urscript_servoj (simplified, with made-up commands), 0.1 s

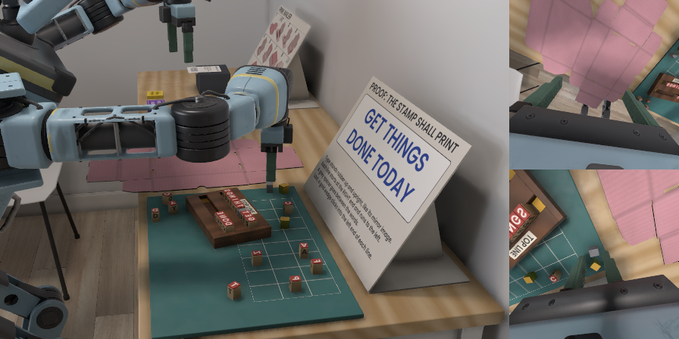R joints 124 28 -92 74 -87 89 73, 619 -179 58, 0 1 -100, 45 90 1, 30. L joints 136 26 -71 86 102 -115 65, 520 137 273, 0 0 -100, 0 -100 0, 110. Torso joints 326. Base. Camera 74 -1271 620, 38 83 -41, 91 -42 1
right: servoj([2.1727, 0.4899, -1.6064, 1.2960, -1.5243, 1.5552, 1.2669])
right: rq_move(185)
left: servoj([2.3814, 0.4570, -1.2391, 1.5079, 1.7825, -2.0151, 1.1361])
left: rq_move(0)
set_torso([0.326])
set_base([0.000, 0.000, 0.0000])

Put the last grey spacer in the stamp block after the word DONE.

right: servoj([2.1689, 0.4892, -1.6082, 1.2952, -1.5310, 1.5472, 1.2679])
set_base([0.000, 0.000, 0.0001])
